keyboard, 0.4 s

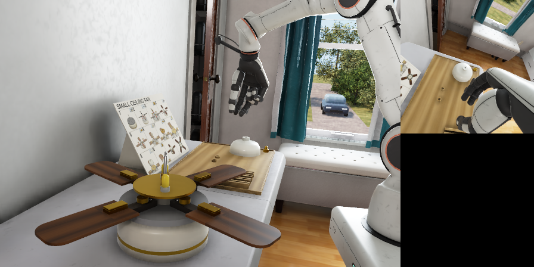R 141 200 1275, -27 95 -15, 52 27 81, 38, tips 21 37 177, 34 97 178, 9 96 178, -14 57 94, -30 55 85. Base. Camera 432, 1 23 97, 100 -5 0

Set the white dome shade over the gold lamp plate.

> d38 f33 w105 i5 q9 l6
